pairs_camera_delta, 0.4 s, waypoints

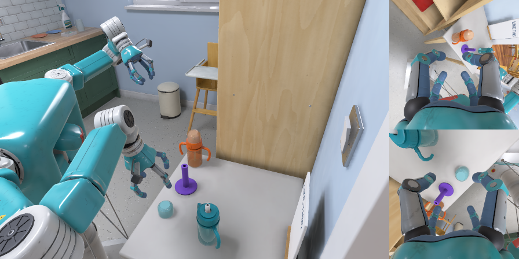R -110 139 690, 33 73 60, -78 -15 61, 87, tips 0 -50 123, 50 0 123, 0 50 123, -50 0 123. L -183 -198 946, 56 82 12, 77 -45 -45, 46, tips 0 29 123, 30 0 123, 0 -30 123, -29 0 123. Base. Camera 657, -3 -83 -56

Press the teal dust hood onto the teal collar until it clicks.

R: position x=+7 y=+55 z=+52 rotation rx=-2.6 ry=-7.4 rz=-6.1 grip=+1 index index_x=+0 index_y=+0 index_z=+0 middle middle_x=+0 middle_y=+0 middle_z=+0 ring ring_x=+0 ring_y=+0 ring_z=+0 | L: position x=+0 y=+0 z=+0 grip=-1 thumb thumb_x=+0 thumb_y=-1 thumb_z=+0 index index_x=+0 index_y=+0 index_z=+0 middle middle_x=+0 middle_y=+0 middle_z=+0 ring ring_x=-1 ring_y=+0 ring_z=+1 | base forward=+0 left=+0 turn_left=+0.0
